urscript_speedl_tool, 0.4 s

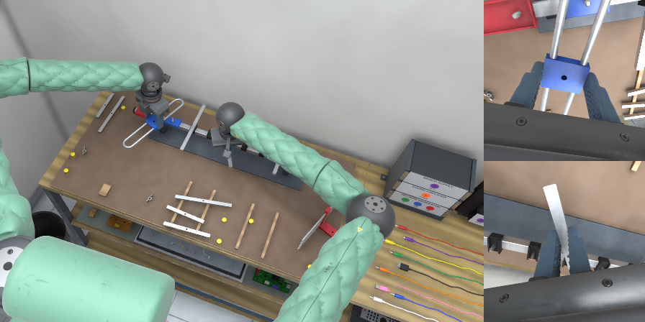R 43 1292 803, 1 100 4, -99 2 -15, 11. L -214 1282 911, -3 100 -7, 75 -2 -66, 49. Camera 1455, 6 86 51, 100 -7 0

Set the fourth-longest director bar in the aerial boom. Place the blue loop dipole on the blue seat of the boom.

speedl(in_tool([-0.044, -0.064, 0.019, 0.00, -0.02, 0.68]), a=5) # right
rq_move(255) # right
speedl(in_tool([0.157, 0.010, -0.014, -0.01, -0.04, -0.66]), a=5) # left
rq_move(164) # left
